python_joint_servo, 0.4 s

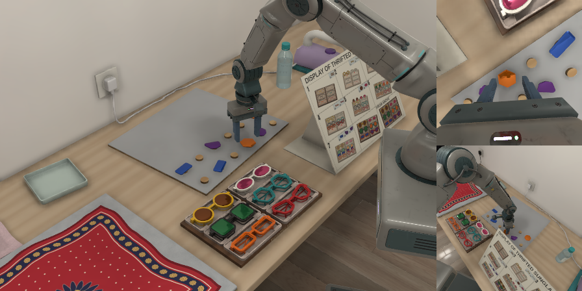R joints 14 56 -16 95 25 33 7, 547 -233 832, -1 1 -100, 78 62 0, 56. Torso joints 601. Base. Camera 284 1004 1719, 22 -78 -59, -97 -26 -2
arm.servo_j([0.249, 0.982, -0.277, 1.654, 0.435, 0.579, 0.118])
arm.gripper.move(0.056)
torso.move(0.601)
base.move(0.000, 0.000, 0.000)

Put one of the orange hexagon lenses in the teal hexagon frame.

arm.servo_j([0.267, 1.004, -0.270, 1.635, 0.441, 0.567, 0.111])
